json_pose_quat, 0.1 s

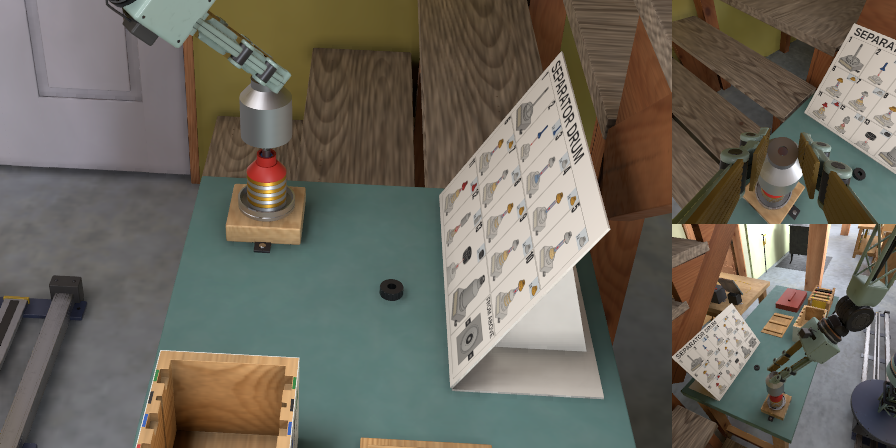R 653 474 264, 60 39 -70, 55 -84 1, 40. Camera 783 -827 971, -1 80 -60, 100 4 3
{"arm": {"position": [0.653, 0.474, 0.264], "rotation": [0.107, -0.883, -0.265, -0.372], "gripper": 0.040}}

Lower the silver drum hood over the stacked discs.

{"arm": {"position": [0.652, 0.475, 0.264], "rotation": [0.108, -0.883, -0.266, -0.371], "gripper": 0.000}}
